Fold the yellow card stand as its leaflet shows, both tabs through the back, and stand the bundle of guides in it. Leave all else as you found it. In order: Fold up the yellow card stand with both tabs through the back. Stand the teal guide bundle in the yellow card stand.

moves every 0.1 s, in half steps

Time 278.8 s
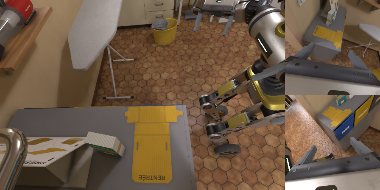C557 R557609394463560429418514555110e569629483 L564591303420560502496491600110e636597247

R500500500500500500485 L500500500500500500496
R486508499501498498500 L487500510501506498500
R466520498505498497477 L464502525505514497493
R441532496509498492500 L442502540509522495500
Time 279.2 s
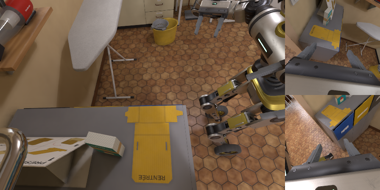C557 R552612394465562430417514554072e569630482 L559592306422561509503489599100e636594248

R424542493510502488477 L430502552512530494495
R414548492510508485500 L426504556514534496500
R409550491509514482474 L430504554514534496493
R409550491509518482500 L437504549518532497500
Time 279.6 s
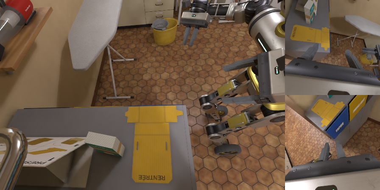C557 R536621392469570436422519559021e565633477 L546592316428563530523480595088e630584250

R411550490509522482479 L442506546520532498494
R409550491513524487500 L452508541523532500500
R408550493518522494500 L461510535527528501493
R408550496521518499500 L471514526529526503500
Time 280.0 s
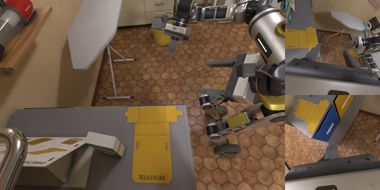C557 R514633390467580450435519574000e559633469 L534595326440555558544463581075e621584249

R408552496523516503500 L478516518529524505494
R408550496523516506500 L482518509532518508500
R411548495521516506500 L489520501535512510494
R426540497517512504500 L492524494535508510500
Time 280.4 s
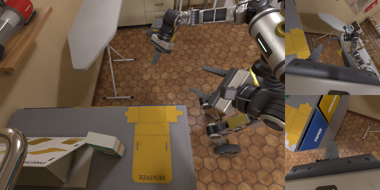C557 R495645389460586468443505582000e554632460 L531599328445535576557448564063e616599245

R444530499513510503500 L489526488535504510494
R467514499507506503500 L487526484534500512500
R487504500 L486528479534496512494e510620510
L483532476535492510500
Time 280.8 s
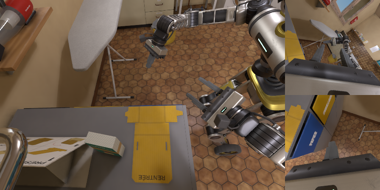C557 R489647389458587473446500584000e551630456 L528605324443509581561439550051e617624245

L476534476534488509493
L472534477532484508500
L468536479531482507500
L463538483530480504500
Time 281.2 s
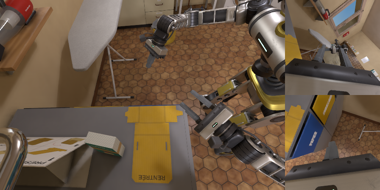C557 R489647389458587473446500584000e552630456 L522613319433487573560431541044e620645251

L457540486528478500500
L457542493527476496500
L456544500525474492500
L453542511526474487500
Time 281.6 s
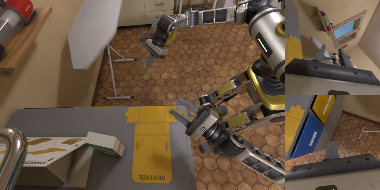C557 R489647389458587473446500584000e552630456 L512622318421476556550421536044e619654256

L455542518524476483500e454452474
L457544522521476481500e441452478
L459548526516474477500e434476496
L461548530516474474500e433504516
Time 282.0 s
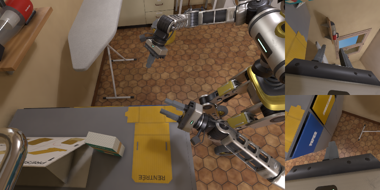C557 R489647389458587473446500584000e551631456 L503631323409482537531410531044e607647253

L463548537514478473500
L468542536513482474500
L475534531512484479500
L485522522508490486500
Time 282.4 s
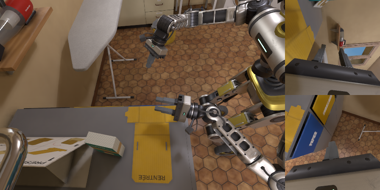C557 R489647389458587473446500584000e551631456 L496639330403494523512404525044e594653261

L494508511502496494500
hold
hold
hold
B500500505
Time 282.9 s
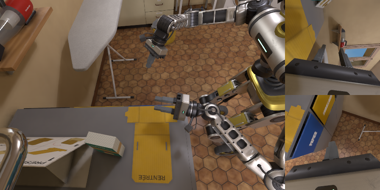C557 R489647389458587473446500584000e551631456 L496640331403496522510404525044e593654262

B502500518
R500500497 L500500497 B504500535
B505500550
L501500496 B506500560
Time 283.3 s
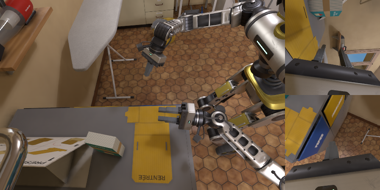C557 R487648372461587468437500577000e543631448 L500640315401496511507404526044e602653259

R501500498 B506501566
R500500497 B506501566
B506500561
B505500551
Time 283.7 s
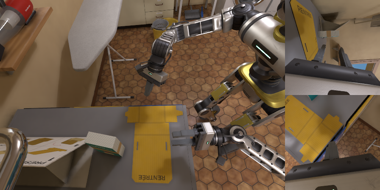C557 R487647344468587462423500564000e528631428 L511640291400496492502404527044e623653255

R499500504 B504500538
L499500502 B502500521
hold
R499500504 L497500503
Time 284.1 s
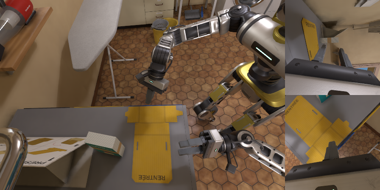C557 R488647336470587460420500560000e523631421 L515640284401496487501404527044e630653254

hold
hold
hold
R500524497
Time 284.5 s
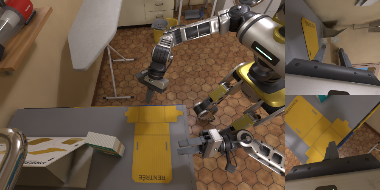C557 R488648337470587460420500560000e523631421 L515640285401496487501404527044e630654255

R499548494
R499556494
R500548497
R500540500
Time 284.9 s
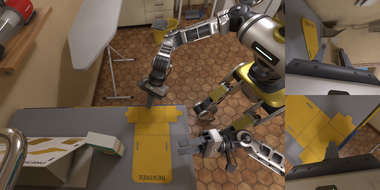C557 R488659336470587460420500560000e524636422 L515640285401496487501404527044e630654255

R500530503 L500502500
R500516516 L493510499
R502506530 L487518500
R501506537 L484522500
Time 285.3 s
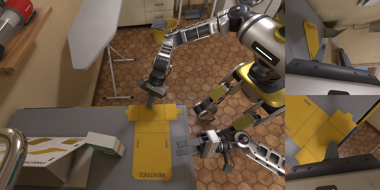C557 R488661339470586460420500560000e525638426 L513642285401496487501404527044e629655256

R501508534 L484522500
R501510531 L486520499
R502510530 L486518499
R503508525 L491512498
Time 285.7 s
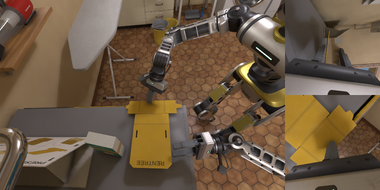C557 R488663346470587460420500560000e526639432 L510646284401496487501404527044e628658258

R501508521 L497504500
R500506513
hold
hold
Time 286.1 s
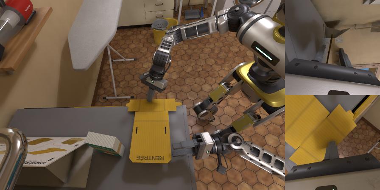C557 R488664348470587460420500560000e527639435 L510646284401496487501404527044e627658258

hold
hold
L483496496497500500500
L464490494492500501495
L452488492489502501500
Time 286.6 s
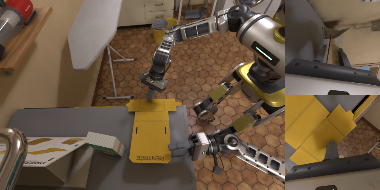C557 R488664348470587460420500560000e527639435 L505645284401495487501405531039e624658258

L453490491490502500491
L459494493
L470498496497500500500
L484500497
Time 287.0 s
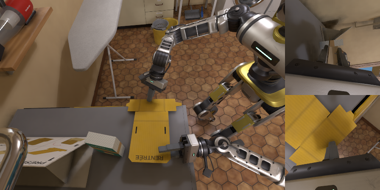C557 R488664348470587460420500560000e527639435 L497644282401494488502406534030e617657260

hold
hold
L500500500500500500470
L500500500
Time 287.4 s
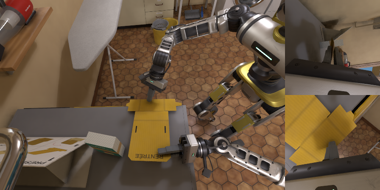C557 R488664348470587460420500560000e527639435 L497644282401494488502406534002e617657260

hold
hold
R500500500500498500512
R506494505503490500500
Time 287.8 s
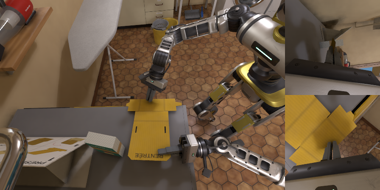C557 R488664348470587460419500559012e527639435 L497644282401494488501406534002e616657260

R512486510504480501524 L499498502
R519482515506474499500 L500492503492500501500
R525484520506470499522 L501486508482500501500
R535490523507468501500 L501484511473500501500
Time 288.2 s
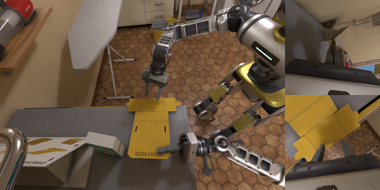C557 R493660352478588458409497541051e527637438 L497642283401493489502409542002e616656259

R543498527507468501519 L500482516470500502500
R544502528507468501500 L501482518470500502500
R541506525507468501505 L501482518470500502500
R534516512508470499500 L502484520470500502500
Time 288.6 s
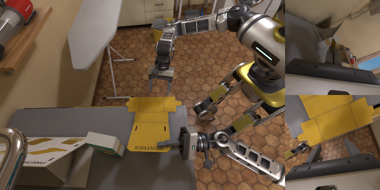C557 R502661358487590459402494518075e529636445 L497638287401489490503420560002e614653258

R528528500508470499500 L501486521470500502500
R522536489508468499500 L501490518474500500500
R518538484507468501500 L500492516480500499500
R514534486507474501500
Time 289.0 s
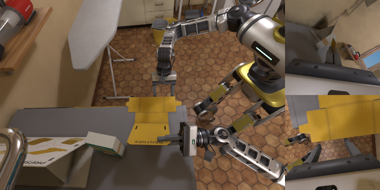C557 R507669355496593463400494495075e529638442 L497635291401487492503431572002e612651257

R510526490504482501500
R507514495502490501500
R501504498500496500500
hold
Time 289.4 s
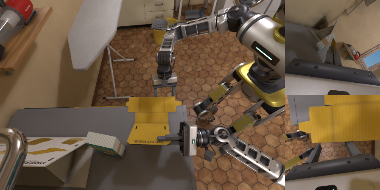C557 R508671354499593464401494488075e529639441 L497635291401487492503431572002e612651257

hold
hold
R497486503505490504500
R496470505509480508500
R497454497512478507500 L501500498496502499500
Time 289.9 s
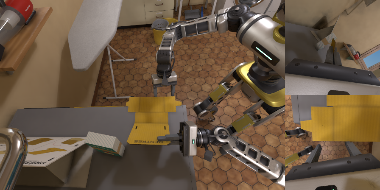C557 R508669355498594466402492483075e527637440 L497635291401487492503431572002e612651257

R501444486515480504500 L501498496
R507440462515488504500 L505498491496504499500
R512444440513494503500 L507496485493506499500
R517454421508502499500 L508496483493508499500
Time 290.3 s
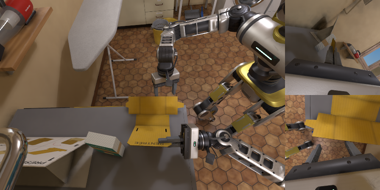C557 R509656348498597477405491471075e523629427 L498634288401486495505434575002e614649255

R519464413504510498500 L509496482491508498500
R519476410503516497500 L509496482490508500500
R518484414501520498500 L508496481490508500500
R514496432495524503500 L507496482493506499500
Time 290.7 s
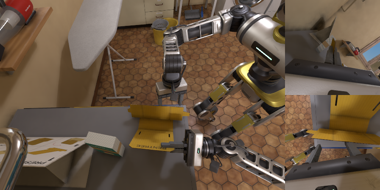C557 R513650330497598480402494482075e522623408 L500633284401486501510439578002e619646252

R512506453490526510500 L506498487494504501500
R511512468486528514500 L503500493496502499500
R510516472485530516500 L502500494496502499500
R509516473486530514500 L502500494
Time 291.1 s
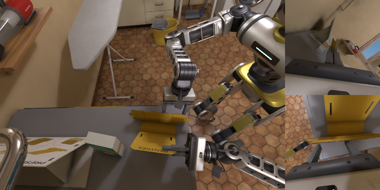C557 R515652322483595473401483504075e523625404 L501632282401486504512441580002e621645251

R507514475486530514500e506520489 L502500494496500499500
R503510477485532509500e507522488 L502500494496502499500
R499508479485534503500 L502500494496502499500
R495506481483534499500 L502500494
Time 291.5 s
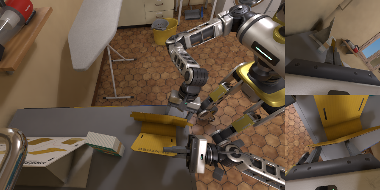C557 R516654317470590469407479530075e525628401 L501632281401485506513442581002e622645251

R494504482483532496500 L504502495497502500500
R488504483481530492500 L503502497
R481502485479528488500 L501502498
R478502490478524482500 L501502498496502499500
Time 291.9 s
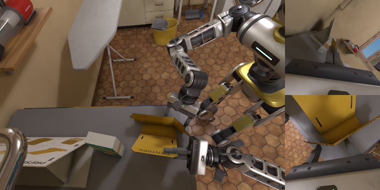C557 R514655313467587464415490552075e526632401 L502632280401485506514443581002e623645251

R475502493478520480500
R481500492479522478500
R483498492482524478500
R488498493487522482500
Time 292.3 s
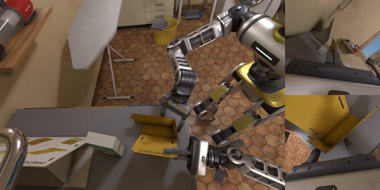C557 R510655312475586456426512566075e527636402 L502632280401485506514444581002e623645250

R491498495491516485500
R495500496496510492500
R497500497
hold
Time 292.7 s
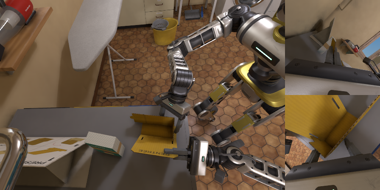C557 R508655311477586455433520571076e527636402 L502632280401485506514444581002e623644250

R498500499500498500497
R498500499500498500496
R498500499500500500510
R501500498499500502503
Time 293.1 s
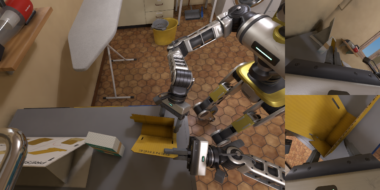C557 R508655311477586455433520571083e527636402 L502632280401485506514444581002e623644250

hold
R501500498
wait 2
R500500500500498500500
L500502503
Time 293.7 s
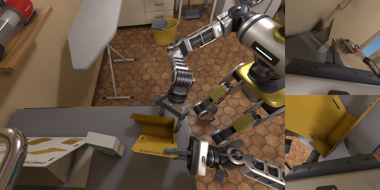C557 R508655311477586454432519571076e527636402 L502632280401485507514444581002e623644250

R500500497500498500500 L503496513489500501500
L504490524480500502500
L505488532475502503500
R500500497 L505488535472502503500
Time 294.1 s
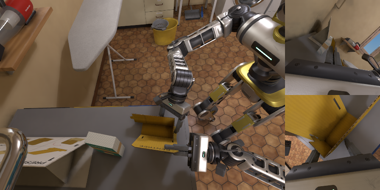C557 R508655311477586454432519570076e527636402 L503629284402484508514454587002e622642250

L507490536471502505500
R500500497 L505492535472502503500
L505494532475502503500
L504498527480502502500
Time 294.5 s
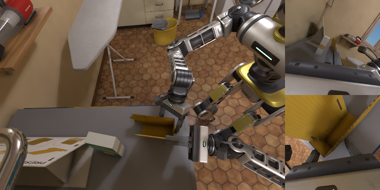C557 R508655311477586454432519570076e527636402 L504626290402483511516472595002e620639249

L502502517489502501500
hold
hold
hold
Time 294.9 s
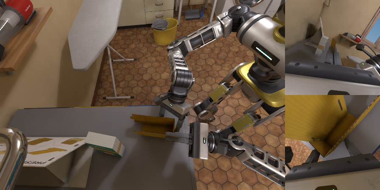C557 R508655311477586454432519570076e527636402 L504626292402483512516477596002e620639249

R508500509502488504500
R515500520502476510500
R513502531503470513500
R506502541503468515500
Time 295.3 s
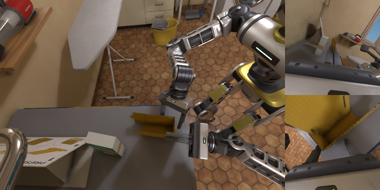C557 R511654316479585452419512558075e526637407 L504626292402483513516477596002e620639249

R494500546503468515500
R479500545503468515500
R454498532504468514500
R429498518504470514500
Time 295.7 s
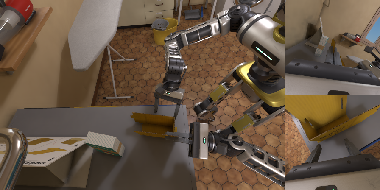C557 R504654324481584449407501537075e524636417 L504626292402483513516477596002e620639249

R415498506504470514500
R416498499503472513500
R433498487501476511500
R452500480501478508500
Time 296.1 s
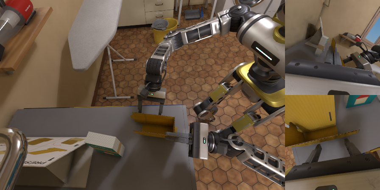C557 R488654322484583447402493518075e523632415 L504626292402483513516477596002e620639249

R473502476499476507500
R489502481499470507500 L500506500
R500500484498466506500 L498508493507500498500
R503502484498464506500 L495510483514500496500
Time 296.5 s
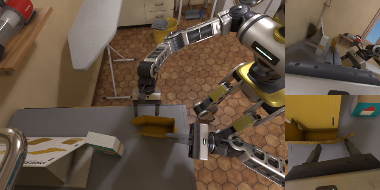C557 R486654319493582444401488495075e523630410 L504626291402483511516474595002e620639249

R509504482498464506500 L496514476519502495500
R517504483498464506500 L496516473522502495500
R518502484498464506500 L495514478519500495500
R515502484501464506500 L495512483514500496500
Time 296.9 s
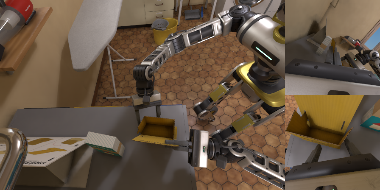C557 R489655315505582442406484469075e524629406 L503628286402484509515460590002e621641249

R510502488502470507500
R506502489502476507500 L500506497
R502502494
R501500496500496500500
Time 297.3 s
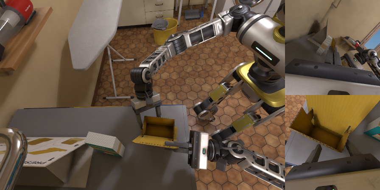C557 R490655314510583445412481456075e524627402 L503629285402484509515458589002e622642249

hold
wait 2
R500502500500502500500
L499504504
R500502500500502500500 L502500514492500501500
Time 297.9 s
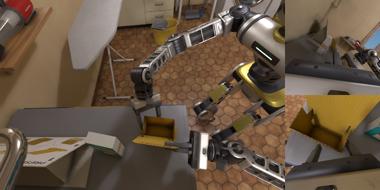C557 R490655313510583445412481456075e524627402 L503628285402484509515458589002e622642249

L503496525480500502500
L505494532475500503500
L505494535473502504500
L506496538472502503500
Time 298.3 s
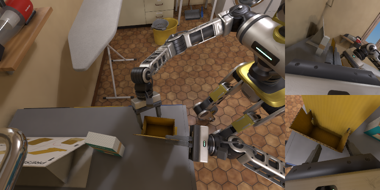C557 R490655314509583445412481457075e524627402 L504626291402483511516473595002e620639249

L504498539471502505500
L506500538471500505500e486486499
L506502538473500504500e486486499
L505504532476500504500
